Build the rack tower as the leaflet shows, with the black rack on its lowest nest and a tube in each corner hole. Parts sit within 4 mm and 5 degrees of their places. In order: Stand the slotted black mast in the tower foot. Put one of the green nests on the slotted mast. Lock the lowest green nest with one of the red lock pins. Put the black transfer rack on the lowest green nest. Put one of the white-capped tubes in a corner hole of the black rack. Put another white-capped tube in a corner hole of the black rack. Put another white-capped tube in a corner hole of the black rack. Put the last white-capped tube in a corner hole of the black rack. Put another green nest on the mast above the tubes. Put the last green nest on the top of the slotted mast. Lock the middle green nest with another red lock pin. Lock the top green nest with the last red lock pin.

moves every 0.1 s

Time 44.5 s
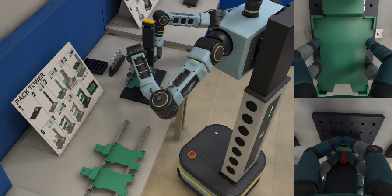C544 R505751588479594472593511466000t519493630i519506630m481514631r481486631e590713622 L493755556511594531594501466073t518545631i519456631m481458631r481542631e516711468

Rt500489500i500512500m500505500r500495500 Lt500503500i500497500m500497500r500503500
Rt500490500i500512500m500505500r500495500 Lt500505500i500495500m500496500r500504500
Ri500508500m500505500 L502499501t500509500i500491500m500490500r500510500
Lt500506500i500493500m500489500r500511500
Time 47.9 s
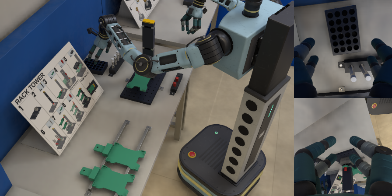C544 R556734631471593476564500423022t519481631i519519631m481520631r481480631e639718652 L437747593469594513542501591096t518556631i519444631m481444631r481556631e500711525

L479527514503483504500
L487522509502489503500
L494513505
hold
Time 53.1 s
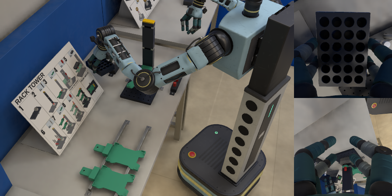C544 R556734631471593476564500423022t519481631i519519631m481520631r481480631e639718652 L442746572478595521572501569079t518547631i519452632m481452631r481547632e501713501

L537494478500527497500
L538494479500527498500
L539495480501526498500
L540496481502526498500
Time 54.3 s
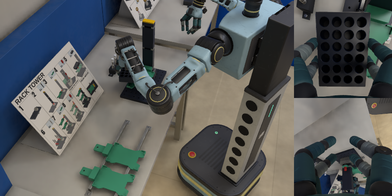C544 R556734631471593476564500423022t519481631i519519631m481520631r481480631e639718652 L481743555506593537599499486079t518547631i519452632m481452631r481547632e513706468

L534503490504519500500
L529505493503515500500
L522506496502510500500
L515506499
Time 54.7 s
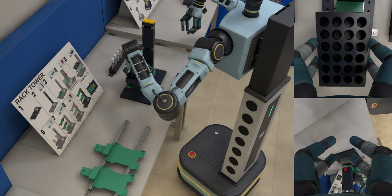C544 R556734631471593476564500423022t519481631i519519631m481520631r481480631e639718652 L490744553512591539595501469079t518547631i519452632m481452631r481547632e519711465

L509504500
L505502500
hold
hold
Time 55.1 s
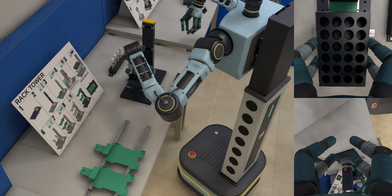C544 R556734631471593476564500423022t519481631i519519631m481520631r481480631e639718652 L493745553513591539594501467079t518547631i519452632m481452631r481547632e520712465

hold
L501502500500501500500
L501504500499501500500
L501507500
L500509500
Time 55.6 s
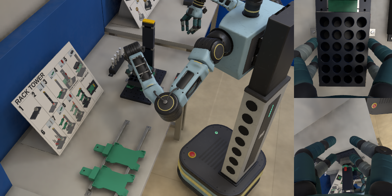C544 R556734631471593476564500423022t519481631i519519631m481520631r481480631e639718652 L493747553513591538594500466079t518547631i519452632m481452631r481547632e520712465

L501509500499500500500
L501508500
hold
hold
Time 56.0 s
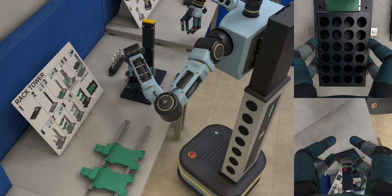C544 R556734631471593476564500423022t519481631i519519631m481520631r481480631e639718652 L493750553514592537594500466079t518547631i519452632m481452631r481547632e520712465

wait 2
Lt500489500i500518500m500518500r500483500
Lt500501500i500501500m500500501r500500501
Lt500502500i500498500m500498500r500502500
Lt500504500i500496500m500496500r500504500
Lt500509500i500491500m500492500r500508500
Lt500509500i500491500m500492500r500509500
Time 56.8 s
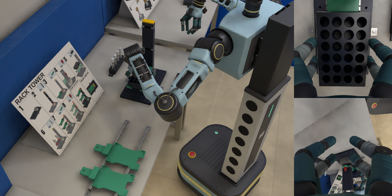C544 R556734631471593476564500423022t519481631i519519631m481520631r481480631e639718652 L493750553513592537594500466086t518551631i519448632m481448632r481551632e520712465

Lt500505500i500495499m500495499r500506499
Lr500502499
Li500501500
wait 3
L501496500
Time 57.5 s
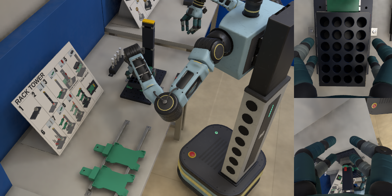C544 R556734631471593476564500423022t519481631i519519631m481520631r481480631e639718652 L493750553513592537594500466099t518558631i519443631m481442631r481557631e520712465

L501490500
L501482500
L501474499
L501471499
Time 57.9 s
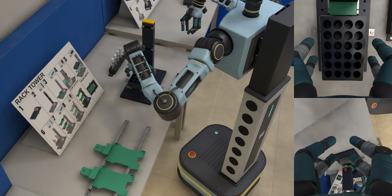C544 R556734631471593476564500423022t519481631i519519631m481520631r481480631e639718652 L492744553513592537594500466099t518558631i519443631m481442631r481557631e519711465

L501475500
L501483500
hold
hold
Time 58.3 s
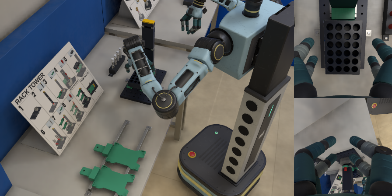C544 R556734631471593476564500423022t519481631i519519631m481520631r481480631e639718652 L492739553513592537594500466099t518558631i519443631m481442631r481557631e517709466

hold
hold
B500500501
B496504511
B489510528
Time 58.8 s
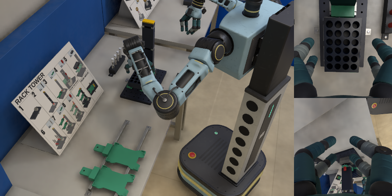C544 R554734629472593475566500425022t519481631i519519631m481520631r481480631e638718651 L492739550513592537595500468099t518558631i519443631m481442631r481557631e518709464

L501499497 B481516545
B476520556
L501499496 B475521558
B479518552
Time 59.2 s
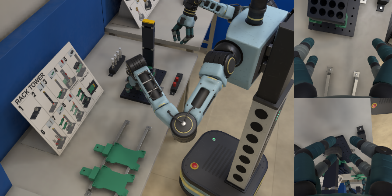C544 R542733604476593472577500436022t519481631i519519631m481520631r481480631e622718642 L494739516507592540599500483099t518558631i519443631m481442631r481557631e532709439

B485513537
B493506518
hold
hold
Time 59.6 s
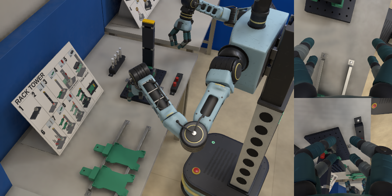C544 R539734598477593470580500440022t519481631i519519631m481520631r481480631e616718637 L496738507505592539599500488099t518558631i519443631m481442631r481557631e539709428

hold
hold
hold
hold
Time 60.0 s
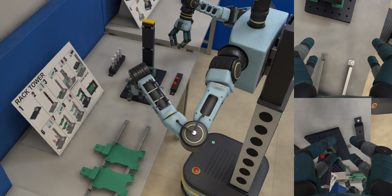C544 R539734598477593470580500440022t519481631i519519631m481520631r481480631e616718637 L495738507505592540599500488099t518558631i519443631m481442631r481557631e539709428

hold
L497498508500499500500t500495500i500504500m500506501r500495500
L493497518501497501500t500488500i500511500m500513501r500488500
L485496534503494501500t500488500i500511500m500513500r500488500
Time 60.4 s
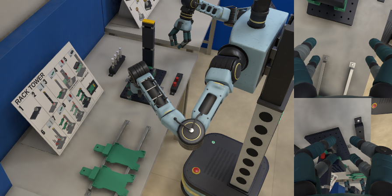C544 R539734598477593470580500440022t519481631i519519631m481520631r481480631e616718637 L494738511504592540599500490085t518550631i519449632m481449632r481550631e537708429

L478495547504491501500t500488500i500511500m500511500r500488500e463486520
L472495556505488502500t500488500i500511500m500511500r500488500e461505535
L469495562506487502500t500488500i500511500m500512500r500488500
L469496567507487503500t500488500i500511500m500511500r500488500
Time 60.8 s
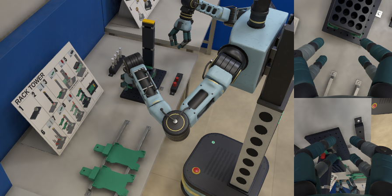C544 R539734598477593470580500440022t519481631i519519631m481520631r481480631e616718637 L485737528498590544600501502058t518535631i519461632m481463631r481537631e525707438

L469497569507487503500t500488500i500511500m500512500r500488500
L470500570507488503500t500488500i500512500m500512500r500488500
L469502570507488502500t500489500i500512500m500512500r500488500
L469506569507488502500t500495500i500512500m500506500r500494500
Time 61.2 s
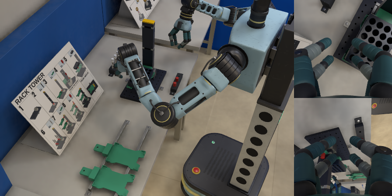C544 R539734598477593470580500440022t519481631i519519631m481520631r481480631e616718637 L474738550491586550599501516031t518521631i519474632m481476631r481523631e517716458

L469508568507487502500t500497500i500506500m500506500r500494500
L470511568507487503500i500503499m500503499r500498499
L470513567508487503500t500494499i500506498m500508498r500492498
L472516563508488502500t500499500i500502500m500502500r500499500
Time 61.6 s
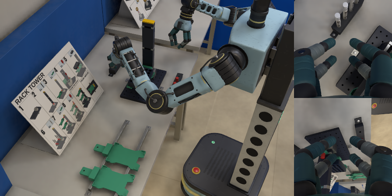C544 R539734598477593470580500440022t519481631i519519631m481520631r481480631e616718637 L464742572483583554596501529020t518517631i519481631m481481630r481518630e513719478

L475517556507490502500i500501500
L482517541505492502500r500502501
L489514527
L495509513502497502500
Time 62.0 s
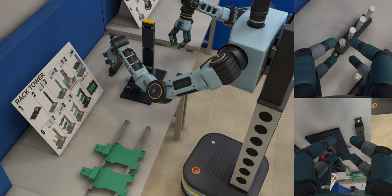C544 R539734598477593470580500440022t519481631i519519631m481520631r481480631e616718637 L458747585478580556593500536022t518519631i519481631m481481631r481519631e514718492

hold
hold
hold
hold
L501503500
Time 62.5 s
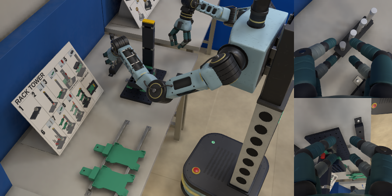C544 R539734598477593470580500440022t519481631i519519631m481520631r481480631e616718637 L457748586477579557593500537022t518519631i519481631m481481631r481519631e514718493

L501507500501500500500
L501512500
L500515500
L500514500
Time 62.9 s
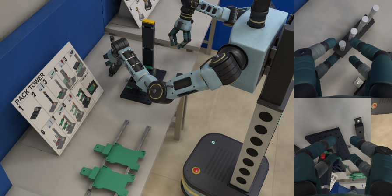C544 R539734598477593470580500440022t519481631i519519631m481520631r481480631e616718637 L457751586477579557593500537022t518519631i519481631m481481631r481519631e515720493

L500512500
hold
hold
hold
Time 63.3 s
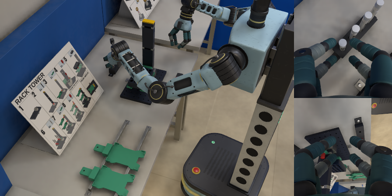C544 R539734598477593470580500440022t519481631i519519631m481520631r481480631e616718637 L457754586477579557593500537022t518519631i519481631m481481631r481519631e516720494

L501500499t500495500i500505500m500506500r500495500
hold
Lt500495500i500505500m500506500r500495500
Lt500495500i500505500m500506500r500495500
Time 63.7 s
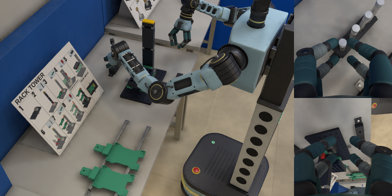C544 R539734598477593470580500440022t519481631i519519631m481520631r481480631e616718637 L457754586477579557593500537013t518514631i519485631m481486631r481515631e516720494

Lt500495500i500505500m500506500r500495500
Lt500499500i500500499m500506500r500495500
Li500500499m500506500r500495500
Lt500501499m500505500r500495500
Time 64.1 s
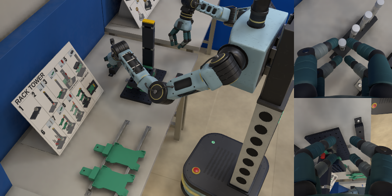C544 R539734598477593470580500440022t519481631i519519631m481520631r481480631e616718637 L457754586477579557593500537011t518512632i519485631m481492631r481509631e516720494

Lr500495500
Lt500495499i500505499m500504498r500496498
Lt500491497i500510496m500509495r500491495
Lt500490496i500514495m500513493r500488493
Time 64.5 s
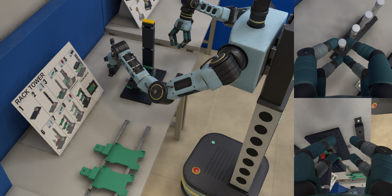C544 R539734598477593470580500440022t519481631i519519631m481520631r481480631e616718637 L457754586477579557593500537010t518512631i519486631m481494632r481507631e516720494

hold
Lt500492497
Li500514494
hold
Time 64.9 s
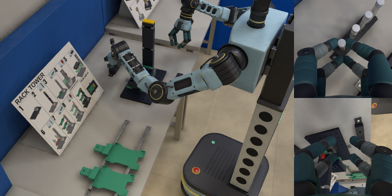C544 R539734598477593470580500440022t519481631i519519631m481520631r481480631e616718637 L457754586477579557593500537008t518510631i519486631m481495631r481506630e516720494

hold
L501494499
L502488499
L505477497
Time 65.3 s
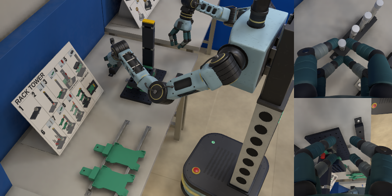C544 R539734598477593470580500440022t519481631i519519631m481520631r481480631e616718637 L457753586477579557593500537008t518510631i519486631m481495631r481506630e516720493

L510468493500501500500
L519460486500503500500e494495482
L530456479500506500500e495497473
L540456472501508500500e497499465
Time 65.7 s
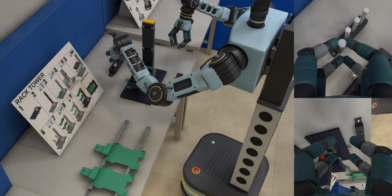C544 R539734598477593470580500440022t519481631i519519631m481520631r481480631e616718637 L462742583478578558594500535008t518511631i519486631m481495631r481506630e514719488

L548459467501509500500
L554465464501510500500
L556472462500511500500
L553482464500510500500
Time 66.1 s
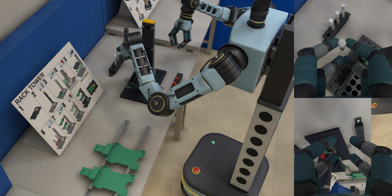C544 R539734598477593470580500440022t519481631i519519631m481520631r481480631e616718637 L475731573482577561596501527008t518510631i519486631m481495631r481506630e515720475

L547491469500509499500
L534499478500507499500
L521503487
L511504494
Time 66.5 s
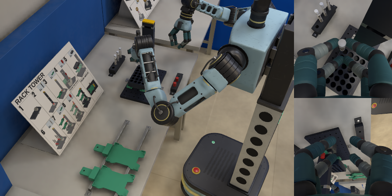C544 R539734598477593470580500440022t519481631i519519631m481520631r481480631e616718637 L490728563487577563598501518008t518510631i519486631m481495631r481506630e518721465

hold
hold
L502499499
hold
hold
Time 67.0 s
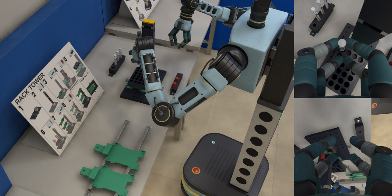C544 R539734598477593470580500440022t519481631i519519631m481520631r481480631e616718637 L491729563488577562598501518008t518511631i519486631m481495631r481506630e518721464

L501501500
L501502499500500499500
L501506499
L501508499501500498500
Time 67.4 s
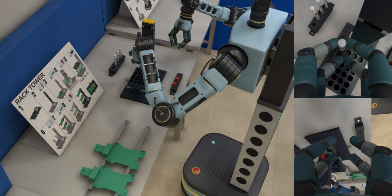C544 R539734598477593470580500440022t519481631i519519631m481520631r481480631e616718637 L491730563489577562598500517008t518511631i519486631m481495631r481506630e519722464

L501512500
L501514500
L501515500499500500500
L501514500
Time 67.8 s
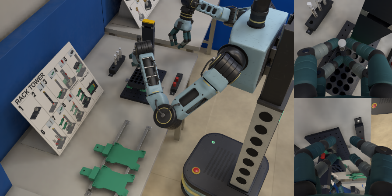C544 R539734598477593470580500440022t519481631i519519631m481520631r481480631e616718637 L491734563490577563598499517008t518511631i519486631m481495631r481506630e520723463

L501511500
L502507500499500500500
hold
hold
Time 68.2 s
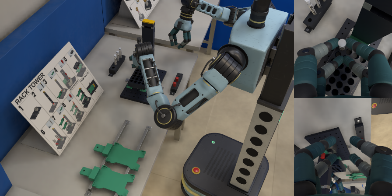C544 R539734598477593470580500440022t519481631i519519631m481520631r481480631e616718637 L491737563490578562598499517008t518510631i519487631m481495631r481506630e521724463

L501500500
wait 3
Lt500494497i500510496m500509495r500492496
Lt500498499i500503499m500503499r500497499
Lt500501500i500499500m500499500r500501500
Lt500503500i500497500m500497500r500503500
Lt500505500i500495500m500495500r500505500
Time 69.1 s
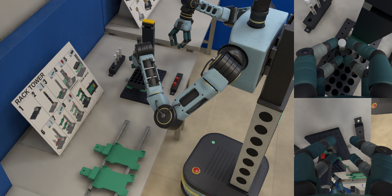C544 R539734598477593470580500440022t519481631i519519631m481520631r481480631e616718637 L491737563490578562598499517013t518513631i519484631m481493631r481509631e521724463

Lt500509500i500491500m500488500r500510500
Lt500506500i500495500
Lt500503500i500500501
Li500503500m500496500
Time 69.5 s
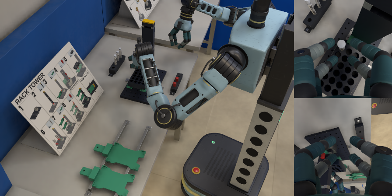C544 R539734598477593470580500440022t519481631i519519631m481520631r481480631e616718637 L491737563490578562598499517025t518520631i519479631m481483631r481517631e521724463

Li500502500r500502500
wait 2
L501498500
L501495499
L501489499
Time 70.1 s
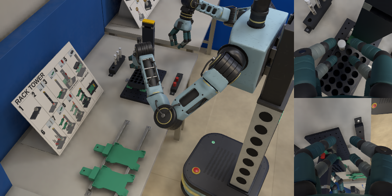C544 R539734598477593470580500440022t519481631i519519631m481520631r481480631e616718637 L491736563490578562598499517023t518520631i519481631m481481631r481519631e521724463

L500478500
L497468502500499501500
L489462509500498501500
L480464518499496500500
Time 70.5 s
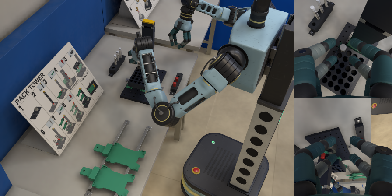C544 R539734598477593470580500440022t519481631i519519631m481520631r481480631e616718637 L490728564489578562598499518023t518520631i519481631m481481631r481519631e518721466

L469476530499494500500
L461491540499492500500
L456508544500491501500
L456523545500491501500
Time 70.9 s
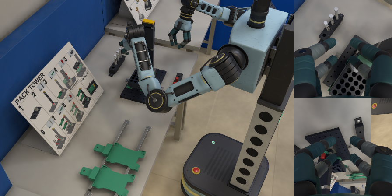C544 R539734598477593470580500440022t519481631i519519631m481520631r481480631e616718637 L478723575486579560597498525023t518519631i519481631m481481631r481519631e512717480

L459537542500491502500
L462546538500492502500
L468549532500493502500
L474548526500494502500
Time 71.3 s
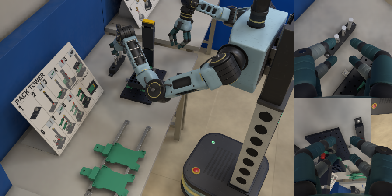C544 R539734598477593470580500440022t519481631i519519631m481520631r481480631e616718637 L465736588481579558594499533023t518519631i519481631m481481631r481519631e513716493

L482539518
L489528510500497502500
L495516504
hold
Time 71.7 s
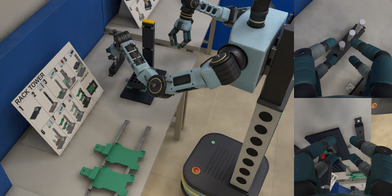C544 R539734598477593470580500440022t519481631i519519631m481520631r481480631e616718637 L461746593478579557593500536023t518519631i519481631m481481631r481519631e515717499

hold
hold
hold
L500504500
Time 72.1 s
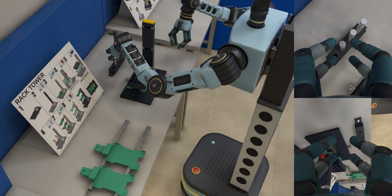C544 R539734598477593470580500440022t519481631i519519631m481520631r481480631e616718637 L460747593477579557593500537023t518519631i519481631m481481631r481519631e515717499

L500508500501500500500
L500513500
L500515500
L501515499
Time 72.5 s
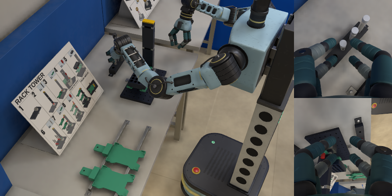C544 R539734598477593470580500440022t519481631i519519631m481520631r481480631e616718637 L460752593477579557593500537023t518519631i519481631m481481631r481519631e516718499

L501512499
L501507499
hold
hold
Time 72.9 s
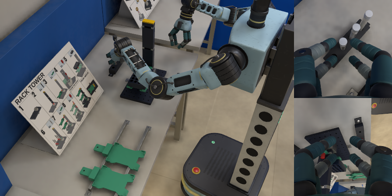C544 R539734598477593470580500440022t519481631i519519631m481520631r481480631e616718637 L460754593477579557593500537023t518519631i519481631m481481631r481519631e516719499

L501500499500499500500t500496500i500505500m500505500r500495500
hold
Lt500496500i500505500m500505500
L501499500t500496500i500505500m500505500r500495500
Lt500496500i500505500m500505500r500495500
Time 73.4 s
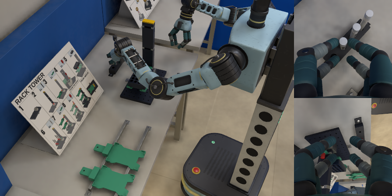C544 R539734598477593470580500440022t519481631i519519631m481520631r481480631e616718637 L460754593477579557593500538013t518515631i519486631m481487631r481514631e516719499

Lt500496500i500505500m500505500
Lt500501500i500500499m500505500r500495500
Li500500499m500505500r500495500
Lm500505500r500495500
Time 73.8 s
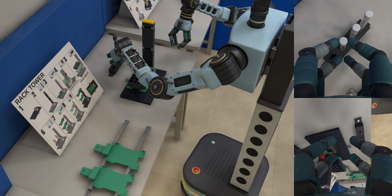C544 R539734598477593470580500440022t519481631i519519631m481520631r481480631e616718637 L460754594477579557593500538012t518515631i519487631m481492631r481509631e516719499

Lt500499500m500502500r500497500
Lt500496499i500506498m500505498r500496498
Lt500492497i500511496m500510495r500491495
Lt500491496i500514494m500513493r500488493
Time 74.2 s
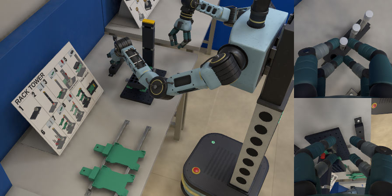C544 R539734598477593470580500440022t519481631i519519631m481520631r481480631e616718637 L460754594477579557593500538009t518513631i519488631m481494631r481507631e516719499

Li500513495
Lt500492497
Lr500489495
hold
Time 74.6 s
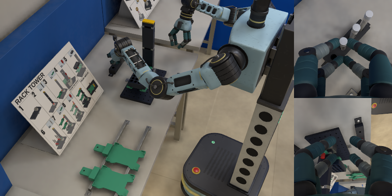C544 R539734598477593470580500440022t519481631i519519631m481520631r481480631e616718637 L460754594477579557593500538008t518513630i519488631m481495630r481506630e516719499

hold
L501495499e497496499
L501490498
L503481495500501500500
L507474490
